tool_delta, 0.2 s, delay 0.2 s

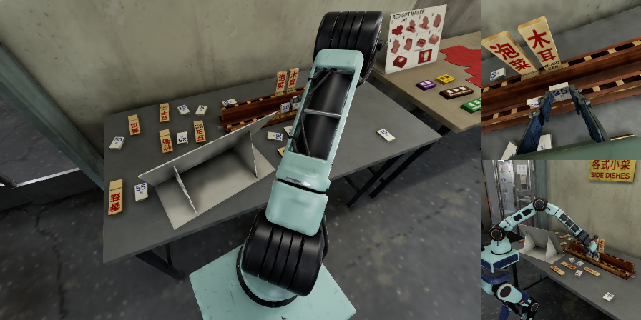R 266 574 776, -27 75 61, 93 4 36, 41. Base. Camera 1460, 0 80 61, 100 0 0

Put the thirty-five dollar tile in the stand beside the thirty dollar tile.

R483498505498516496489 B500500500
